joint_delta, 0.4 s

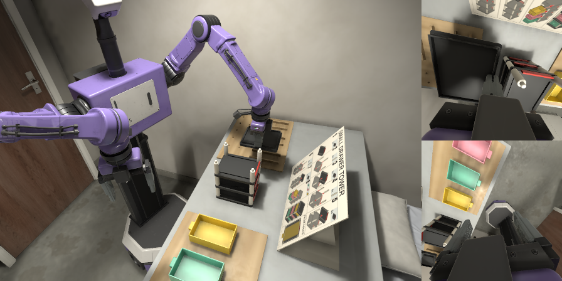R joints 145 52 47 104 87 106 -139, 474 -267 328, 0 0 -100, -58 -82 0, 94. L joints 141 8 7 92 2 -59 44, 549 248 189, 0 0 -100, 33 -94 0, 2. Torso joints 768. Base. Camera 941 -434 821, -55 57 -62, 75 65 -7

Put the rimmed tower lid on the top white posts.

R500500500500500499500500 L535424573426577368614498 B500500500
